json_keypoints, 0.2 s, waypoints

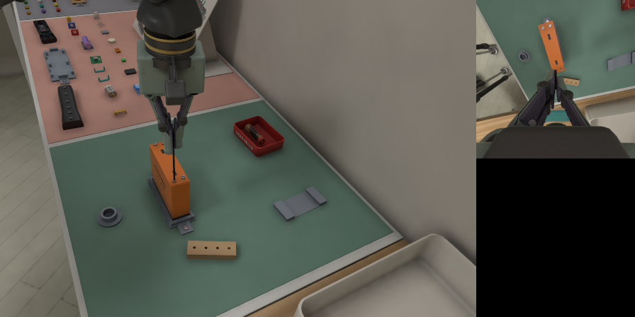R 644 -40 194, -1 2 -100, 96 -28 -1, 2. Base. Camera 499 -463 551, 40 63 -66, 88 -47 9
{"arm": {"points": [645.2, -42.3, 313.8, 633.7, -37.3, 193.9, 654.6, -43.5, 193.6]}, "base": [0.0, 0.0, 0.000]}

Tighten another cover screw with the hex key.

{"arm": {"points": [646.9, -45.5, 312.8, 640.0, -36.1, 192.9, 653.9, -50.5, 192.6]}, "base": [-0.2, 0.0, 0.000]}
